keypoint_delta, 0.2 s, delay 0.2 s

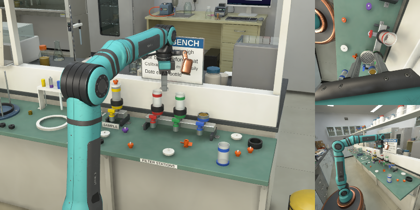R 22 558 1549, 0 100 0, -5 0 100, 40. Camera 796, 0 38 92, 100 1 0

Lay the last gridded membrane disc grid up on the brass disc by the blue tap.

R632509500492500504511500495
